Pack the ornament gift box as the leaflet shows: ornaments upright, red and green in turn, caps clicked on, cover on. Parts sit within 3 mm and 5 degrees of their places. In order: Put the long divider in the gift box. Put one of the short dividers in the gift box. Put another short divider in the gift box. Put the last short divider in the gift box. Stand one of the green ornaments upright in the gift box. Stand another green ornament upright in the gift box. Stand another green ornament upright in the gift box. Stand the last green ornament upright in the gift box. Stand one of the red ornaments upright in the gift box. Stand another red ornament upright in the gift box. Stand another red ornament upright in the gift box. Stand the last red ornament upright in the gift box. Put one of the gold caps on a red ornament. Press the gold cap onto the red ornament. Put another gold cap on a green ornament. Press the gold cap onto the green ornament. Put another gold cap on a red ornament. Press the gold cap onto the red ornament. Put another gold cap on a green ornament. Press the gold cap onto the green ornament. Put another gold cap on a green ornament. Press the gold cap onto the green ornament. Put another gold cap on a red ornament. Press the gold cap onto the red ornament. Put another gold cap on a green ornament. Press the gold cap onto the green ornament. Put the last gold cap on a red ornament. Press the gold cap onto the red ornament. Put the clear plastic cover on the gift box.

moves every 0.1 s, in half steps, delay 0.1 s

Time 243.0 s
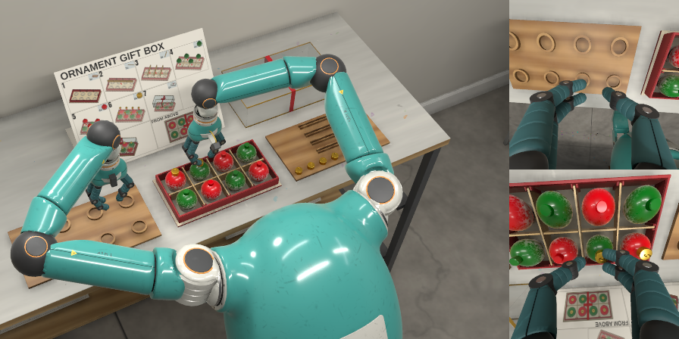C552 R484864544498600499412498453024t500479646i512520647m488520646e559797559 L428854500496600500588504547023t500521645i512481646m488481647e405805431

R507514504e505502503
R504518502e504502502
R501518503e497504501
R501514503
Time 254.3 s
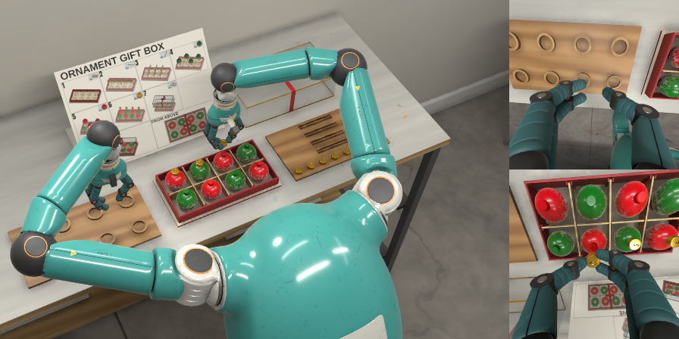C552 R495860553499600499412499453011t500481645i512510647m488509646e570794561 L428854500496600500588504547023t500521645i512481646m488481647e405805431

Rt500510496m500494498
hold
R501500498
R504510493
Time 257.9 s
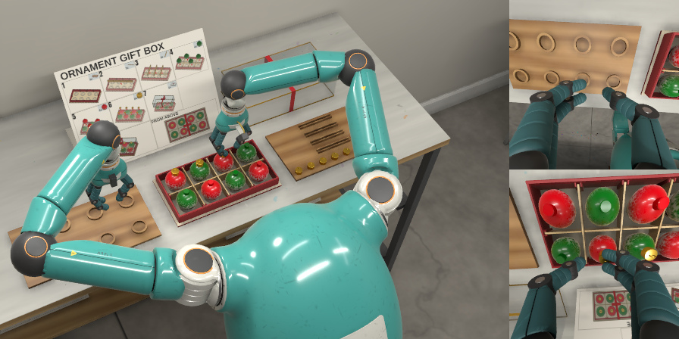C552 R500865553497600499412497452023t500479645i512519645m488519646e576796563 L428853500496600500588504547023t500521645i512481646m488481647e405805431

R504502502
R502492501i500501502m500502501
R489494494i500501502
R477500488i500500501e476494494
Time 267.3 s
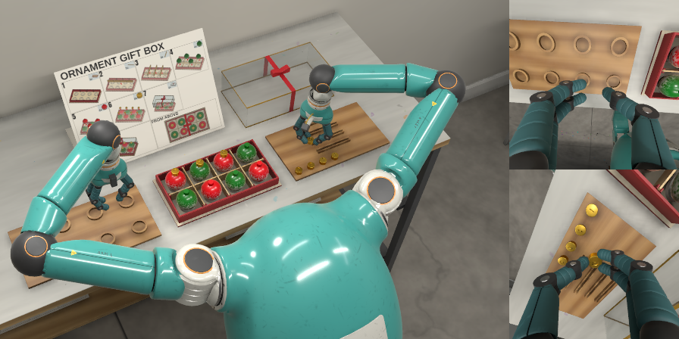C552 R553867565499600501407499536011t500484645i512513646m488513647e625797553 L428854500496600500588504547023t500521645i512481646m488481647e405805431

R433488494499462502500e438486526
R433488494499462502500e440488522
R435490495500462500500e437488521
R435488495502462501500
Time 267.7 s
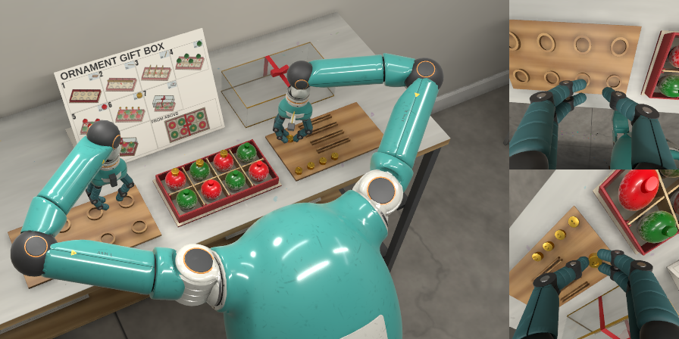C552 R540864564499600500401499510011t500484645i512513646m488513647e615795557 L428854500496600500588504547023t500521645i512481646m488481647e405805431

R433488494501460503500
R435490495500460500500
R435488495500462500500
R435488495500462500500
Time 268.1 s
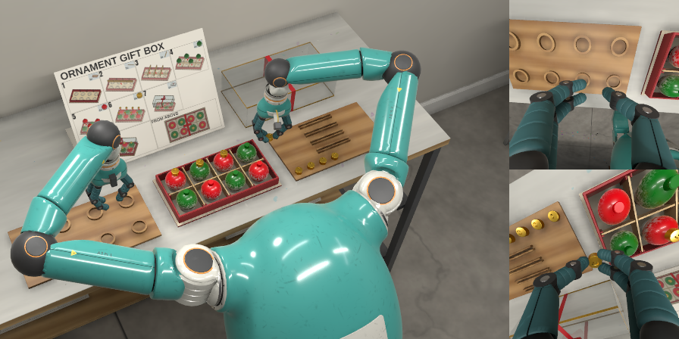C552 R526862563499600500402499481011t500484645i512513646m488513647e601794561 L428854500496600500588504547023t500521645i512481646m488481647e405805431

R438490494500464500500
R451492494500472500500e452496501
R468494496501480503500e469496499
R485496499501490503500i500493498m500492497e485496499
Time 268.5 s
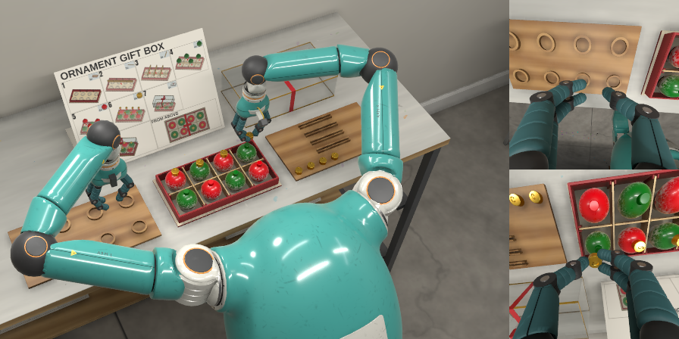C552 R512860561499600499411499455011t500484645i512513646m488513647e587793562 L428854500496600500588504547023t500521645i512481646m488481647e405805431

hold
R500500500500500500500
hold
R503502499
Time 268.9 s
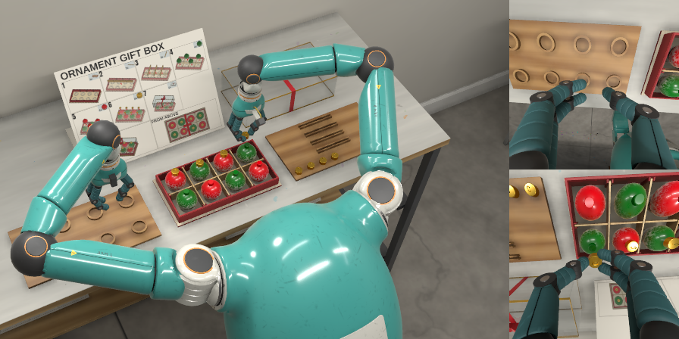C552 R511859561499600499412498452011t500484645i512513646m488513646e586793562 L428854500496600500588504547023t500521645i512481646m488481647e405805431

R506512497
R511524492
R510526494
R504520497
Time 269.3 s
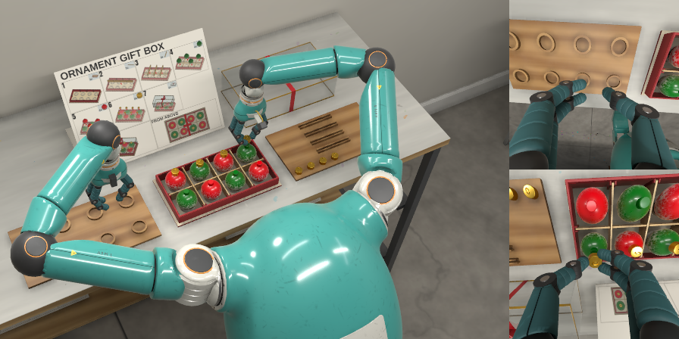C552 R513863560499600499412498452011t500484645i512513646m488513646e588794563 L428854500496600500588504547023t500521645i512481646m488481647e405805431

R500516500
R500512500
R500512500
R500512500
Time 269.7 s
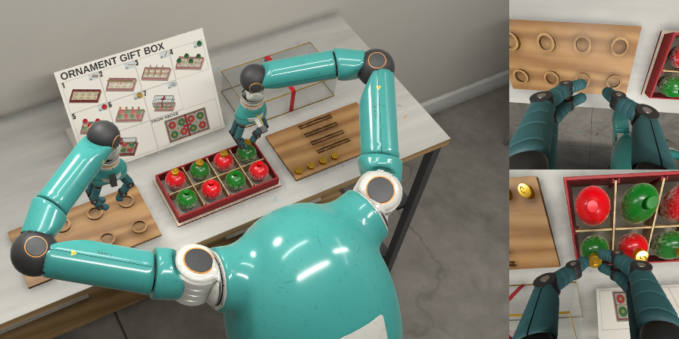C552 R513866560499600499412498452011t500484645i512513646m488513646e588795563 L428854500496600500588504547023t500521645i512481646m488481647e405805431

hold
hold
hold
R500502500
R499504497t500507498i500494498m500494498
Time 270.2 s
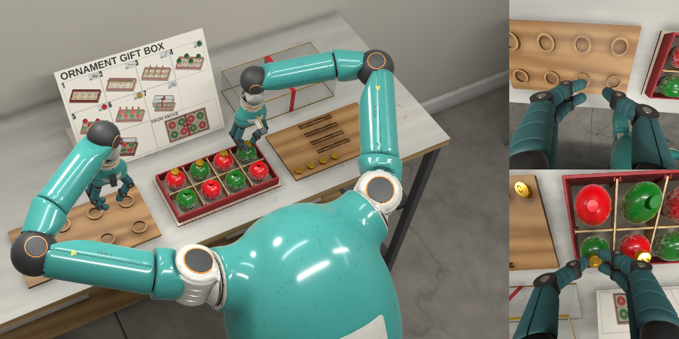C552 R513867560499600499412498452011t500484645i512513646m488513646e588796564 L428854500496600500588504547023t500521645i512481646m488481647e405805431

Rt500502499i500498499m500498499
Rt500499500i500501500m500501500
Rt500498500i500503500m500502500
Rt500497500i500504500m500504500
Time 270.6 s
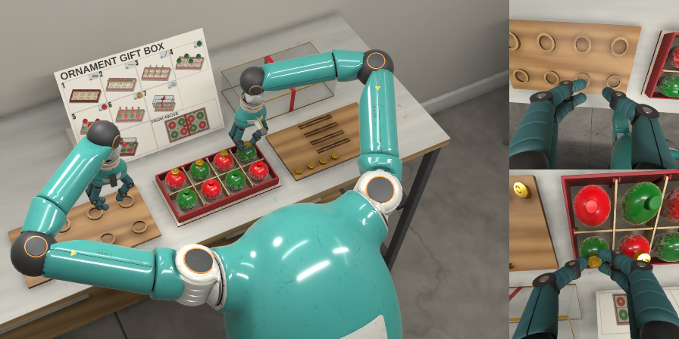C552 R513867560499600499412498452014t500482646i512514646m488514647e587796564 L428854500496600500588504547023t500521645i512481646m488481647e405805431

Rt500496500i500505500m500505500
hold
Rt500499500i500503500m500503500
R502498501i500502500m500502500
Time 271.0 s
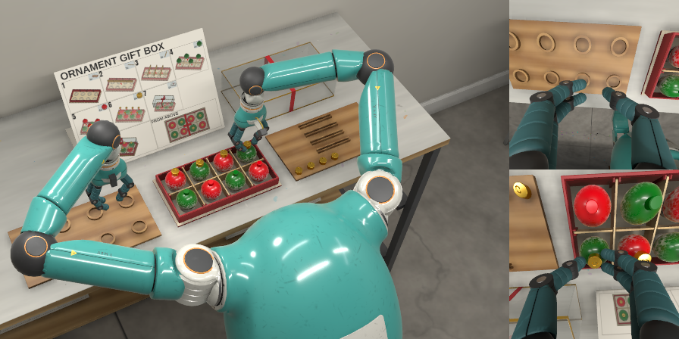C552 R513868560499600499412498452023t500479646i512518646m488519647e587796564 L428854500496600500588504547023t500521645i512481646m488481647e405805431

R504490502
R507482504
R512480507
R514484508
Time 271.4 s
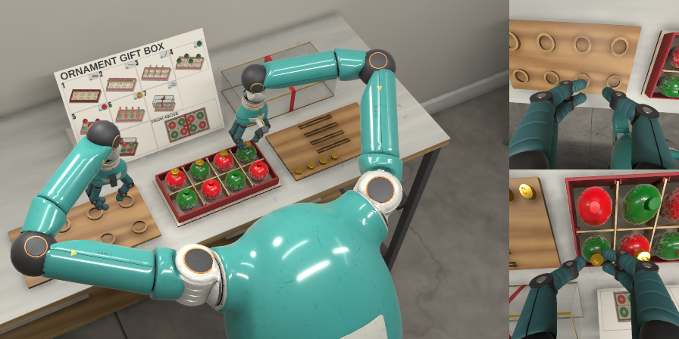C552 R514865560499600499412498452023t500479646i512520646m488520647e588796563 L428854500496600500588504547023t500521645i512481646m488481647e405805431

R514492508
R511502506
R507514504
R504520502
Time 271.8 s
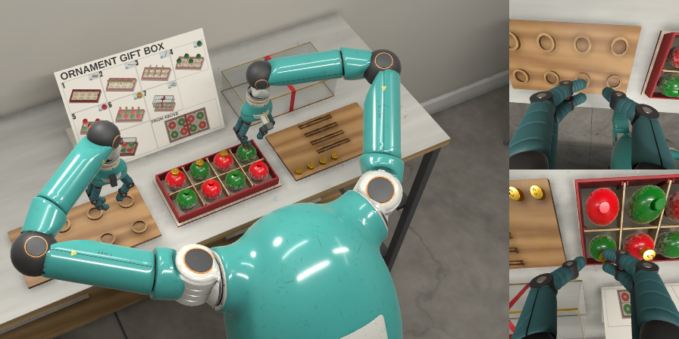C552 R516865562498600499412498452023t500479646i512519646m488519646e592796563 L428854500496600500588504547023t500521645i512481646m488481647e405805431

R502516501
hold
R504502502
R502494501i500502502m500502501e497490496
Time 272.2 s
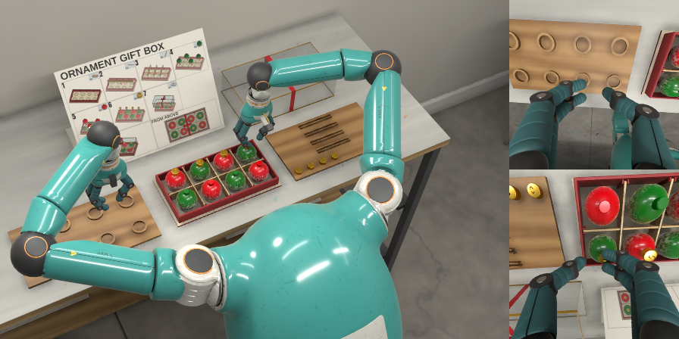C552 R516865562498600499412497452022t500479646i512519646m488519646e592796563 L428854500496600500588504547023t500521645i512481646m488481647e405805431

R489494494
R477500488
R481514490i500499500
R491522495t500505500i500494499m500496500
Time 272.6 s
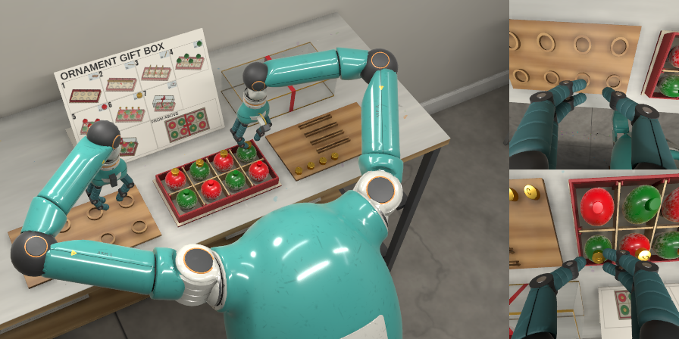C552 R513866560499600499412498452024t500479646i512521647m488520647e588795563 L428854500496600500588504547023t500521645i512481646m488481647e405805431

R498520499t500506500i500493499m500495500
Rt500506500m500495500
Rt500506500i500495500m500495500
Rt500501500i500499500m500495500
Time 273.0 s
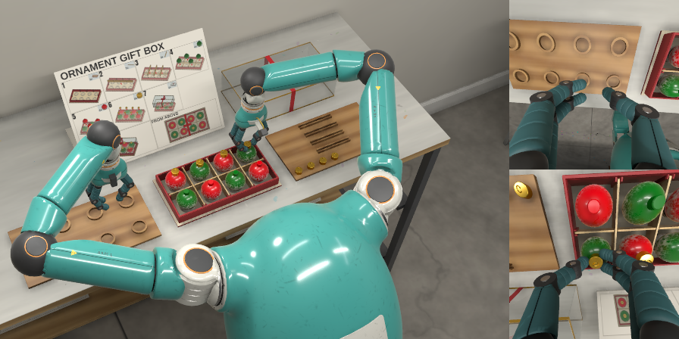C552 R513868560499600499412498452014t500484646i512515647m488516647e588797564 L428854500496600500588504547023t500521645i512481646m488481647e405805431

Rt500503499m500498500
R500498500t500506497i500496498m500496498
R500492500t500510495i500493497m500494497
R500488500t500508497i500494498m500495498
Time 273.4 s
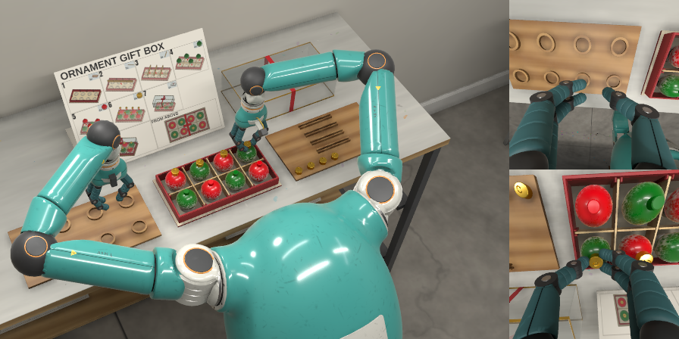C552 R513868560499600499412498452012t500485646i512515647m488515647e588796564 L428854500496600500588504547023t500521645i512481646m488481647e405805431

R500492500m500494498
R500496500
hold
hold
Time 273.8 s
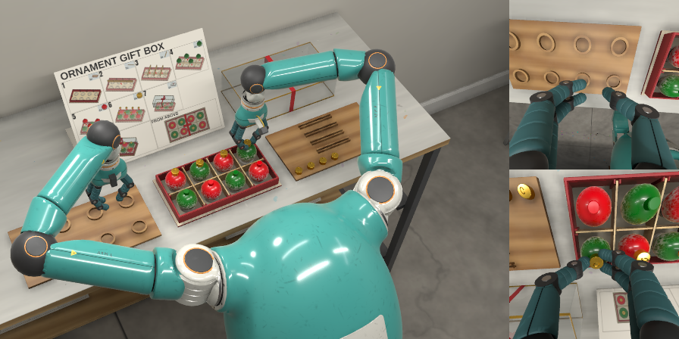C552 R513866560499600499412498452012t500486645i512514646m488515647e588796563 L428854500496600500588504547023t500521645i512481646m488481647e405805431

R498506499
R499512497
R501512498t500508497i500494498m500493498
R500508500t500506498i500495498m500495498
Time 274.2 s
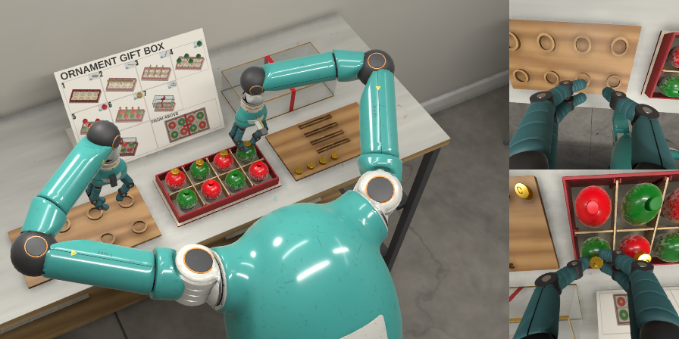C552 R513868560499600499412498452011t500486645i512514646m488515647e588796564 L428854500496600500588504547023t500521645i512481646m488481647e405805431

Rt500502499i500498499m500498499
Rt500499500i500501500m500501500
Rt500498500i500503500m500503500
Rt500497500i500504500m500504500
Rt500496500i500505500m500505500
